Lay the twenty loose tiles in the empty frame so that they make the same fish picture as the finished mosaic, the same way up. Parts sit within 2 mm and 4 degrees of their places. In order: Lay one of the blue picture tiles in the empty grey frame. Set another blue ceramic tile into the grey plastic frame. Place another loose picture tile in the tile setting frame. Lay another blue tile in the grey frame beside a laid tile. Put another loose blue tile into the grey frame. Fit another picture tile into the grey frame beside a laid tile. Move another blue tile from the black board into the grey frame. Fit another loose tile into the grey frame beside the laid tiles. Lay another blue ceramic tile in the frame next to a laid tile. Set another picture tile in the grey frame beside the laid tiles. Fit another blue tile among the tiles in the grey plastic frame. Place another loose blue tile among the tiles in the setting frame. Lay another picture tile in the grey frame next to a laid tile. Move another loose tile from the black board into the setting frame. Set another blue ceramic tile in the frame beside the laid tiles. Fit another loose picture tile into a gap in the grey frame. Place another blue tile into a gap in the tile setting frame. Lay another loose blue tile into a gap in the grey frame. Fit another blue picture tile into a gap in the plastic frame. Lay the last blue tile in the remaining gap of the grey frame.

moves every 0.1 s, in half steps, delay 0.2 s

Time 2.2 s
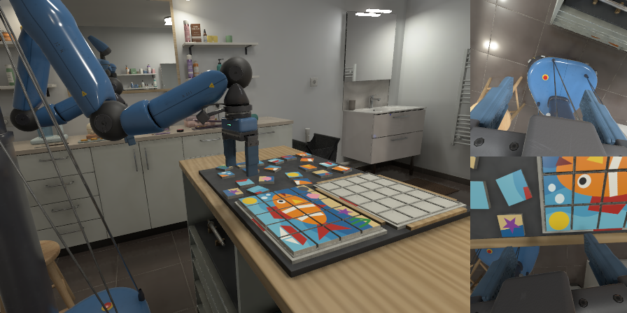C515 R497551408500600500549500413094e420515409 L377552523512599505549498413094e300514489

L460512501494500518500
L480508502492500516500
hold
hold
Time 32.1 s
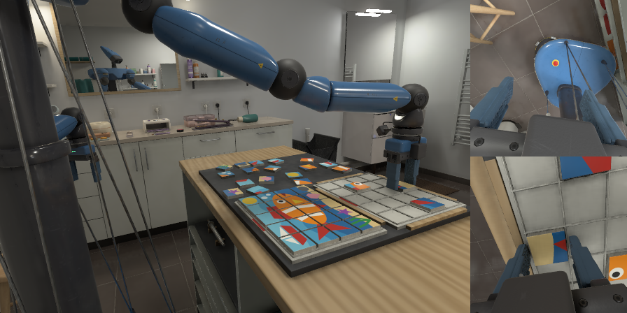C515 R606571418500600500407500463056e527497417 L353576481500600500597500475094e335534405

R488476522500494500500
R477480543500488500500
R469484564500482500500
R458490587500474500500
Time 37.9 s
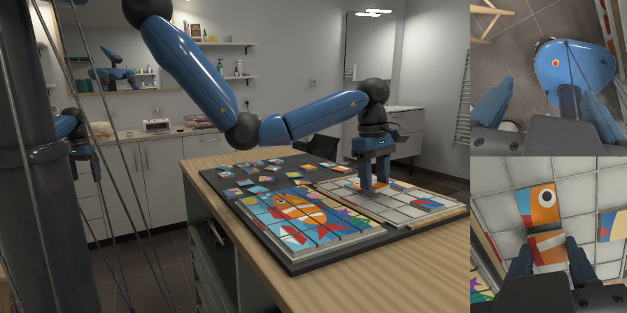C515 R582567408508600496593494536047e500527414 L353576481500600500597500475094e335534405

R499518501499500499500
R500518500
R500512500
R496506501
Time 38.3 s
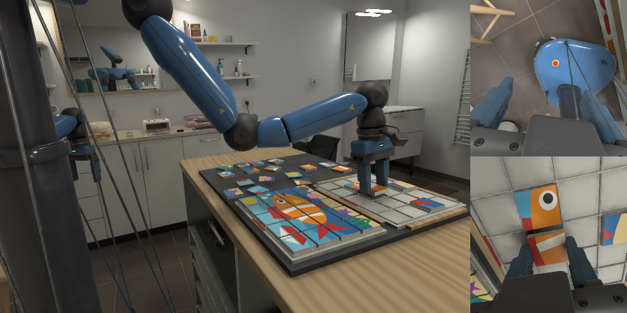C515 R582570408509600496593493536047e499528414 L353576481500600500597500475094e335534405

R494504503501500501500
R497504503504500510500
R501506499508500517510
R501506499506500513509
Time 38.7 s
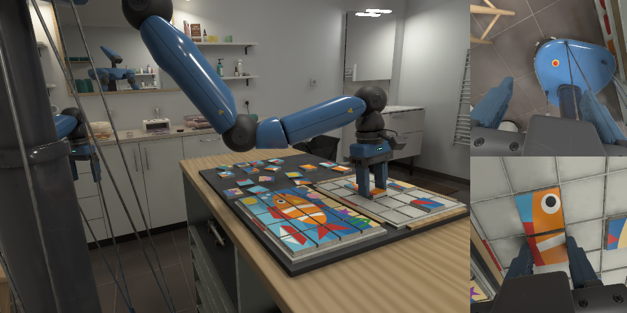C515 R581571408506600497593496536047e500527414 L353576481500600500597500475094e335534405

hold
hold
hold
hold
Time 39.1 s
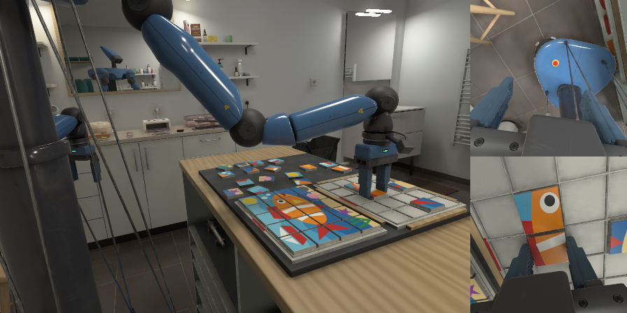C515 R582572408500600500593500536056e503525413 L353576481500600500597500475094e335534405

R500498500
R500488500
R500480503
R499476511500506500500
R499476525500516500500
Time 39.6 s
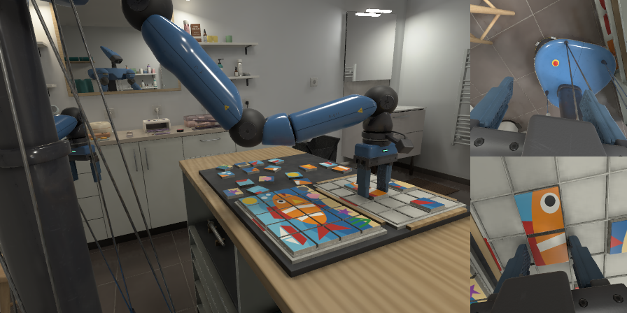C515 R582570408500600499593500536056e503525413 L353576481500600500597500475094e335534405

R497478547500530500500
R497482568500542500500
R496490590501556501500
R495494610501568501500
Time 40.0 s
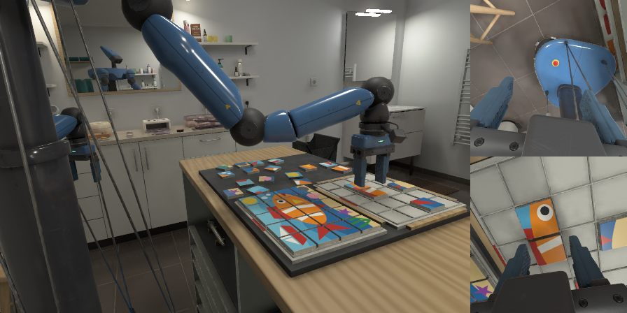C515 R581565416500600499598500520056e503525417 L353576481500600500597500475094e335534405

R495498616500572500500
R495500619500574500500
R495500619501574499500
R495500619501574499500
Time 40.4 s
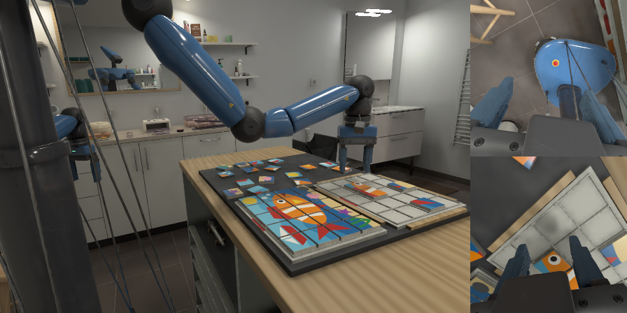C515 R580565440500600499595500470056e503523428 L353576481500600500597500475094e335534405

R495504616500574500500
R495508610500570500500
R495510592503558500500
R495510572503546500500
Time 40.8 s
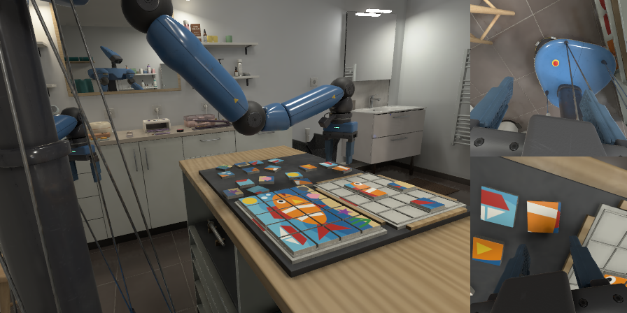C515 R578565466500600499565499424056e505519440 L353576481500600500597500475094e335534405

R498508548501532499500
R499508528500518500500
R499504511500508500500
hold
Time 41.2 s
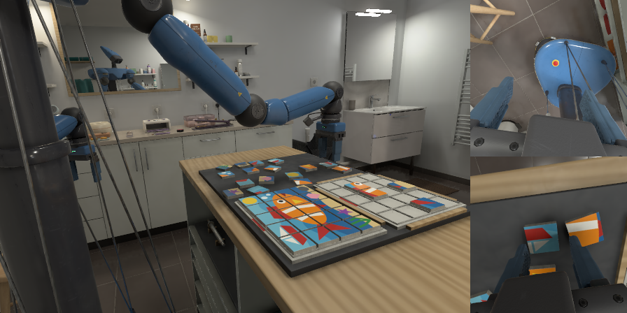C515 R577568480500600500538500408056e506516445 L353576481500600500597500475094e335534405

hold
hold
hold
R499512501
R499522501
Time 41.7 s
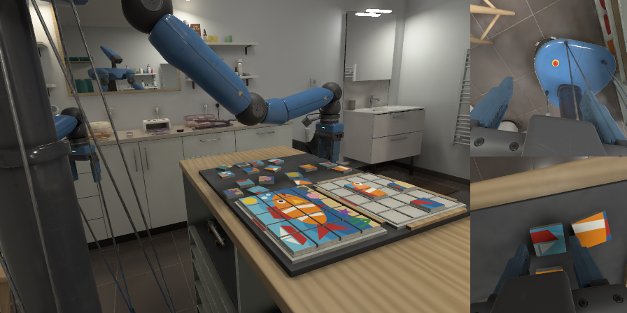C515 R577568481500600500536500407056e506516446 L353576481500600500597500475094e335534405

R500522503
R500518503
R500512500
R499508499500500500480
